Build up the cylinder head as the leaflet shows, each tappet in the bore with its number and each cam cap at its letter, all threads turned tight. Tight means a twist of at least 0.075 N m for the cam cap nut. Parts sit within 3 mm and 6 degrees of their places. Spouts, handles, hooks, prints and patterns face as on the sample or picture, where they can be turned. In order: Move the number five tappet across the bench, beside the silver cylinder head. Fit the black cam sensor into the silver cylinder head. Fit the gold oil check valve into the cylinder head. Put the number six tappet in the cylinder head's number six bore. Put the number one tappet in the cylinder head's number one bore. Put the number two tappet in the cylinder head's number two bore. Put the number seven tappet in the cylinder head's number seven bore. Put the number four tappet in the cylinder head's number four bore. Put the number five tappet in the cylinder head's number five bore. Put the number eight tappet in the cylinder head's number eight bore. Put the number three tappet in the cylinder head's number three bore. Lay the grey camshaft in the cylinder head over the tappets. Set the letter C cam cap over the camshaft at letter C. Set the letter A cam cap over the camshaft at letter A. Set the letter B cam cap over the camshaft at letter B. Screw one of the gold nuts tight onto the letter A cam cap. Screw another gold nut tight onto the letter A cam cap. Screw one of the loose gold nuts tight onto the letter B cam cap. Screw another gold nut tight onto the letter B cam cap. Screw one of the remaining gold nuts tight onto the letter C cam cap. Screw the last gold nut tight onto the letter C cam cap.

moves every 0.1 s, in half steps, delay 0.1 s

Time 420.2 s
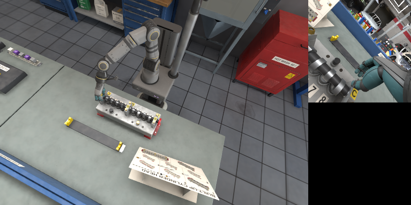C560 R436704370500600500460500409018t513524605i520555605m506554605e506626431

R439502526
R431502505t499500500
R456500476m498493498
R493500454i499496499m499498499
R536500453
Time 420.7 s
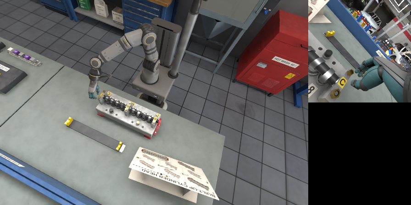C560 R426704371500600500460500409018t513524605i520555605m505554605e501627424

R561500470m500501500
R562500501
R549500523t510504500
R502500543
R461500548t502501499
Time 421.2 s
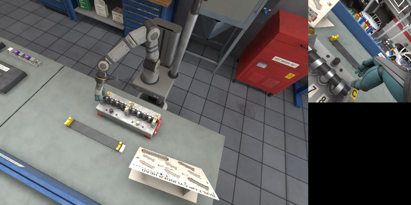C560 R436704370500600500460500409018t513524605i520554605m505555605e506626431

R438500528
R431502505t499500500m499494498
R456502476m500493498
R495502455m500498500
R538500454
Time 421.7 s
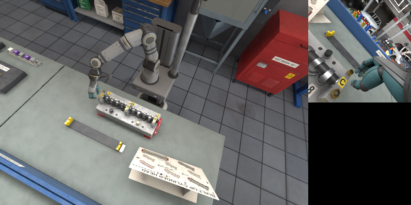C560 R426704370500600500460500409018t513524604i520555605m505554605e501627423

R561498470
R560498500
R547500523t509504500
R502500543t505504500
R461502548t501501500
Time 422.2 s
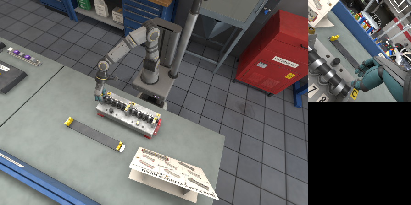C560 R436704369500600500460500409019t512523604i520554605m505554605e505626430

R438500528
R430502506e470512439
R456502476m499493498
R494500453m500498499
R536500453m500500499
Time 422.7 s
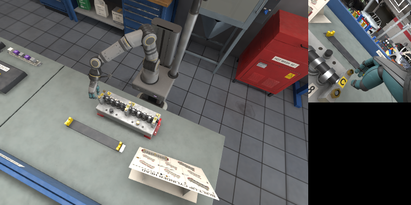C560 R426704370500600500460500409018t513524605i520555605m505554605e501627422

R561498470m500501500
R562500501
R546500524t510504500
R501500545
R461500548t501502500
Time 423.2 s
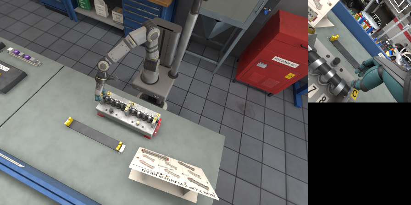C560 R436704370500600500460500409019t513524604i520554605m505555605e506626431

R439500526
R429502508t499500500m499493498
R447502499m500493498
R473502496m500498500
hold
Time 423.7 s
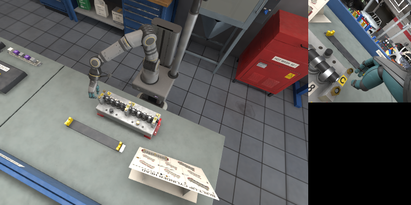C560 R425704373500600500460500409018t513524604i520555605m505554605e501627422

Rm500501500
hold
R500500496
R509498478
R520498459
R544500455
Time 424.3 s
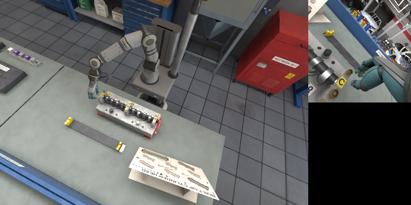C560 R426704371500600500459500409018t513524604i520554605m505555605e501628422

R560500471
R560500500
R546500524t510504500
R502500543
R463500549t501502500
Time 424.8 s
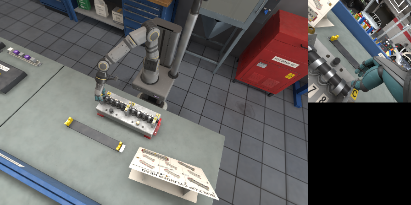C560 R436704370500600500460500409019t513523604i520554605m505555605e506626431

R439500526t500501500
R431502505t499500500m499494499
R455502478m499492498
R492502456m500498500
R536500453
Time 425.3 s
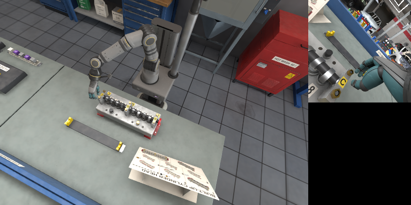C560 R426704370500600500460500409018t513524604i520555605m505554605e502628422

R559498469
R560500500
R547500523t509504500
R502500543t506505500
R463500549t502502500
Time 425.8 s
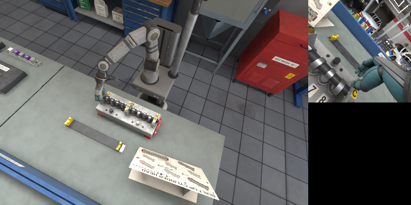C560 R436704370500600500460500409018t513524604i520554605m506554605e505626431

R440500529
R431502505t499500500
R454500476i499498500m499492498e482512436
R491502454i499496499m499498499e496508458
R536500453i500499500
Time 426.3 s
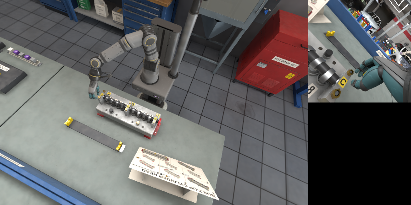C560 R426704370500600500460500409018t513524604i520555605m505554605e502628420

R561500470m500501500
R567500499
R561500516t510504500
R538500527
R517500528t502501500
